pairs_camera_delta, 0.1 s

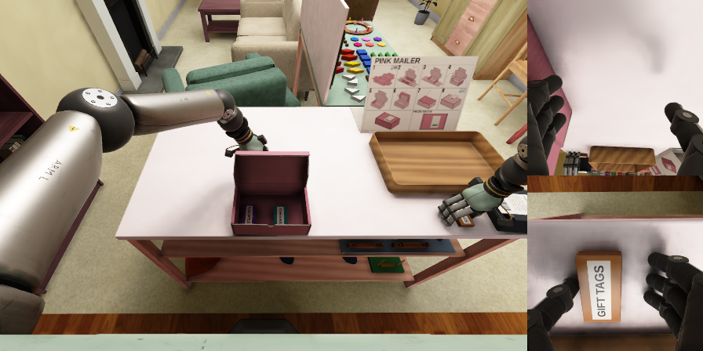R 636 130 745, -1 62 78, -100 5 -5, 71, tips 0 -48 145, 23 42 146, 0 41 146, -23 39 146. L 11 -37 818, 46 55 69, 2 -79 61, 109, tips 0 64 145, 23 -63 147, 0 -63 147, -23 -63 147. Base. Head 0 52. Camera 1484, 0 -62 -79

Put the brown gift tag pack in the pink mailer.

R: position x=+1 y=+1 z=+0 rotation rx=+0.0 ry=+0.2 rz=-0.1 grip=-9 thumb thumb_x=+0 thumb_y=+5 thumb_z=+0 index index_x=+0 index_y=-5 index_z=+0 middle middle_x=+0 middle_y=-5 middle_z=+0 ring ring_x=+0 ring_y=-5 ring_z=+0 | L: position x=+0 y=+0 z=+0 grip=+1 thumb thumb_x=+0 thumb_y=+0 thumb_z=+0 index index_x=+0 index_y=+0 index_z=+0 middle middle_x=+0 middle_y=+0 middle_z=+0 ring ring_x=+0 ring_y=-1 ring_z=+0 | base forward=+0 left=+0 turn_left=+0.0 | head pan=-0.1 tilt=+0.0
